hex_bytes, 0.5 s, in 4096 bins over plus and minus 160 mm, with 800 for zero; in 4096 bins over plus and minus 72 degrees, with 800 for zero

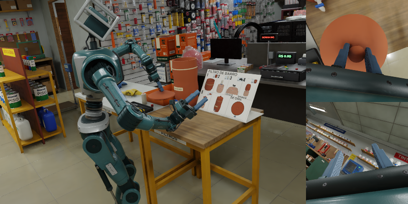R 191 362 1123, 78 -62 -4, -56 -67 -49, 66. L 10 432 1592, 36 93 3, 11 -1 -99, 35. Base. Camera 643, -3 31 95, 99 11 0

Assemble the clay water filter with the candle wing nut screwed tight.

80080080080080080066DA6B7AF2978337FF77CFF3800800800
